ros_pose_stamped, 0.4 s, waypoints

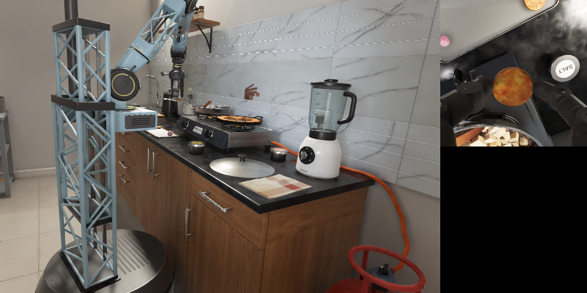R 582 332 1049, 3 4 -100, 64 77 5, 48, tips 0 -37 175, 30 103 172, 0 34 177, -30 103 172. Base. Camera -464 -1168 1157, 68 69 -23, 72 -69 7
pose: {position: {x: 0.5820, y: 0.3323, z: 1.0494}, orientation: {x: 0.341, y: 0.940, z: 0.024, w: 0.007}}
gripper: {position: 0.0484}
thumb: {thumb_x: 0.0000, thumb_y: -0.0374, thumb_z: 0.1755}
index: {index_x: 0.0303, index_y: 0.1031, index_z: 0.1721}
middle: {middle_x: 0.0000, middle_y: 0.0343, middle_z: 0.1774}
ring: {ring_x: -0.0303, ring_y: 0.1031, ring_z: 0.1719}
base: {forward: 0.0000, left: 0.0000, turn_left: 0.000}

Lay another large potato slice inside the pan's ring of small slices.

pose: {position: {x: 0.6316, y: 0.1917, z: 1.0935}, orientation: {x: 0.340, y: 0.940, z: 0.036, w: 0.010}}
gripper: {position: 0.0338}
thumb: {thumb_x: 0.0000, thumb_y: -0.0335, thumb_z: 0.1748}
index: {index_x: 0.0303, index_y: 0.1032, index_z: 0.1719}
middle: {middle_x: 0.0000, middle_y: 0.0289, middle_z: 0.1762}
ring: {ring_x: -0.0303, ring_y: 0.1027, ring_z: 0.1721}
